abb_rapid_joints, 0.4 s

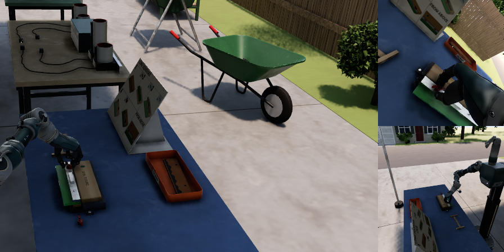R joints 35 51 -64 127 18 -75 64, 452 -106 64, 4 0 -100, 99 11 4, 19, tips 14 29 125, 23 62 125, 7 63 126, -10 43 56, -22 41 51. Torso joints 781. Base. Camera 266 -1696 999, 34 84 -43, 94 -33 8
MoveAbsJ [35.3,50.8,-63.7,126.5,18.2,-74.7,63.8], vmax, fine, tool0;
g_MoveTo 18.6;
Set_thumb [13.9,28.7,124.7];
Set_index [23.2,61.8,125.4];
Set_middle [6.8,62.8,125.6];
Set_ring [-10.0,42.6,56.2];
Set_little [-22.3,41.4,51.0];
Set_torso [781.1];
Set_base [0.0,0.0,0.0];

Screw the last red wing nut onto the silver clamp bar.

MoveAbsJ [36.3,52.8,-62.3,128.9,19.9,-75.4,63.1], vmax, fine, tool0;
g_MoveTo 28.6;
Set_thumb [14.5,25.2,124.7];
Set_index [23.4,68.0,125.4];
Set_middle [6.8,68.7,125.6];
Set_ring [-10.0,40.0,65.2];
Set_little [-21.3,39.4,57.6];
Set_base [0.0,0.2,0.0];
